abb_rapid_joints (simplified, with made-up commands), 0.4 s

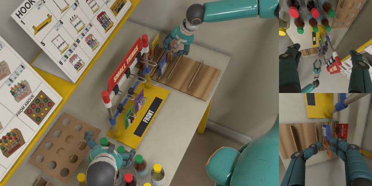R joints 83 91 -82 98 97 -58 24, 510 -419 172, 32 8 -94, 95 0 32, 19, tips 0 -18 146, 12 17 147, -12 17 147. L joints 88 72 -60 116 -84 57 67, 481 94 303, 36 -54 -76, 93 12 35, 126, tips 0 75 145, 12 -74 147, -12 -74 147. Torso joints 482. Base. Camera 171 353 1208, 30 -44 -85, -88 -48 -6
T_ROB_R: MoveAbsJ [83.3,90.9,-82.1,97.6,97.0,-58.3,24.2], v10, fine, tool0;
T_ROB_R: g_MoveTo 18.7;
T_ROB_R: Set_thumb [0.0,-18.5,145.8];
T_ROB_R: Set_index [11.5,17.5,146.9];
T_ROB_R: Set_middle [-11.5,17.2,146.9];
T_ROB_L: MoveAbsJ [87.6,72.3,-60.2,116.1,-84.4,56.7,67.0], v10, fine, tool0;
T_ROB_L: g_MoveTo 126.1;
T_ROB_L: Set_thumb [0.0,75.1,145.4];
T_ROB_L: Set_index [11.5,-74.0,146.6];
T_ROB_L: Set_middle [-11.5,-74.0,146.6];
Set_torso [482.1];
Set_base [0.0,0.0,0.0];

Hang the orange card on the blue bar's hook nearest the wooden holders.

T_ROB_R: MoveAbsJ [83.3,83.9,-83.6,71.9,107.3,-65.8,3.4], v300, fine, tool0;
T_ROB_R: g_MoveTo 19.4;
T_ROB_R: Set_index [11.5,17.6,146.8];
T_ROB_R: Set_middle [-11.5,17.3,146.8];
T_ROB_L: MoveAbsJ [87.7,72.4,-60.1,116.1,-84.4,56.7,67.0], v10, fine, tool0;
Set_base [0.2,0.0,0.0];
